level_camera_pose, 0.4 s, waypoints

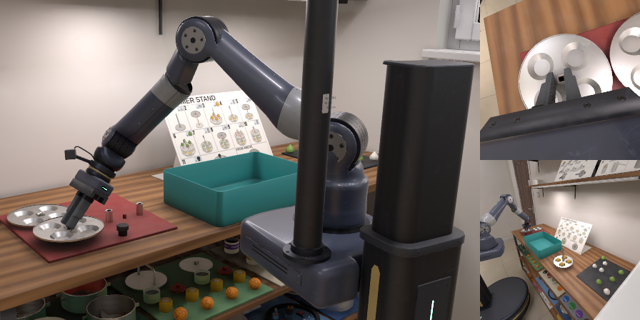R -389 491 1242, -47 79 -40, -65 0 76, 17. Base. Camera 543, 1 26 97, 100 -3 0
R403623561453579460435500576017 B500500500

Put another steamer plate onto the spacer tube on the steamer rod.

R430604584444578473457500590000
